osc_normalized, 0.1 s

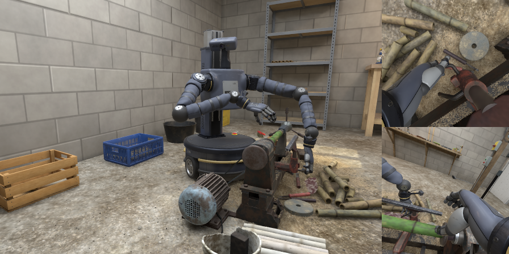R 477 -11 467, 16 47 -87, 87 35 35, 67, tips 15 6 124, 21 88 126, 4 88 125, -12 89 122, -27 91 108. L 505 224 173, -51 -47 -72, -67 -31 68, 0, tips 65 -95 80, 23 -81 105, 4 -88 111, -13 -78 106, -31 -69 91. Base. Camera 1441 -951 679, -88 44 -19, 44 90 0

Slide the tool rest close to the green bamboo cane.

[0.000, 0.000, 0.000, 0.000, 0.000, 0.000, -0.40, 0.000, 0.000, 0.000, 0.000, 0.000, 0.000, 0.000, 0.000, 0.000, 0.000, 0.000, 0.000, 0.000, 0.000, 0.000, -0.051, -0.036, -0.002, 0.000, 0.000, 0.000, 1.00, 0.000, 0.000, 0.000, 0.000, 0.000, 0.000, 0.003, 0.006, 0.000, 0.000, 0.000, 0.000, 0.000, 0.000, 0.000, 0.000, 0.000, 0.000]
